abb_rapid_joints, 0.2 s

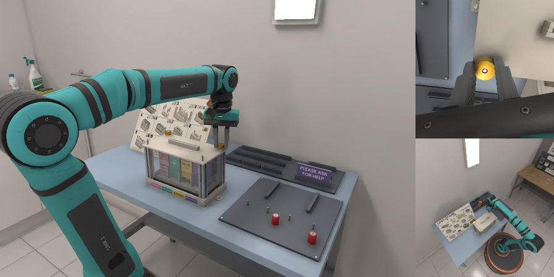R joints 17 -20 114 0 87 -27, 432 -110 1001, 0 0 -100, -18 98 0, 24. Base. Camera -402 -427 1377, 85 37 -37, 40 -92 -1
MoveAbsJ [16.6,-20.2,113.7,0.1,86.6,-27.2], vmax, fine, tool0;
g_MoveTo 24.2;
Set_base [0.0,0.0,0.0];

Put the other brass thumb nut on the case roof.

MoveAbsJ [16.4,-20.1,113.8,0.2,86.5,7.4], vmax, fine, tool0;
g_MoveTo 0.2;
Set_base [0.1,0.1,0.0];
